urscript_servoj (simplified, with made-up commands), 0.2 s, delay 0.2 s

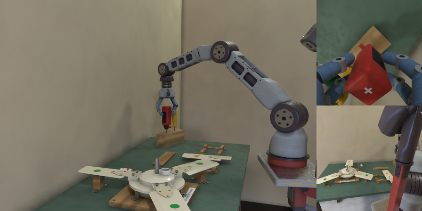R joints 35 44 65 0 71 -49, 859 -402 986, 0 -1 -100, 97 24 -1, 42, tips 18 -29 146, 18 28 145, -18 28 145, -18 -28 145. Torso joints 365. Base. Camera 702 1385 1264, 11 -99 -13, -99 -11 0
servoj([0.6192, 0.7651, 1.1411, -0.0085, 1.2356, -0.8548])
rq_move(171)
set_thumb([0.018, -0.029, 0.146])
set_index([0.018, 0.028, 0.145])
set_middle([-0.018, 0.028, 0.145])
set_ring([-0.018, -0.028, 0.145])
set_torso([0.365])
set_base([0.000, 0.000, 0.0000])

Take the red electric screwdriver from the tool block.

servoj([0.6187, 0.7848, 1.1761, -0.0088, 1.1793, -0.8535])
rq_move(154)
set_thumb([0.018, -0.033, 0.147])
set_index([0.018, 0.033, 0.147])
set_middle([-0.018, 0.033, 0.147])
set_ring([-0.018, -0.033, 0.147])
set_base([0.000, 0.000, -0.0002])
